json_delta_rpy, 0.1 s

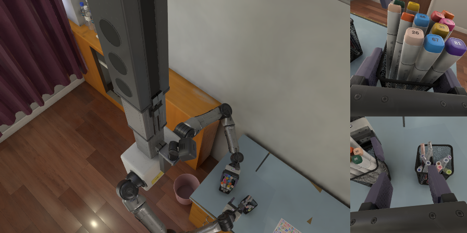R 529 172 923, -4 89 -46, 100 5 1, 60. L 404 261 874, 30 -93 -21, -95 -30 0, 79. Base. Camera 507 -385 2597, -34 39 -85, 74 67 1

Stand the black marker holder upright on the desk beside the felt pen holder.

{"right": {"position": {"x": -7.8, "y": -3.3, "z": 2.7}, "rotation": {"roll": 2.8, "pitch": 0.4, "yaw": 2.4}, "grip": 0.53}, "left": {"position": {"x": 0.8, "y": -2.1, "z": -3.2}, "rotation": {"roll": 0.0, "pitch": 0.1, "yaw": 0.5}, "grip": 0.78}}
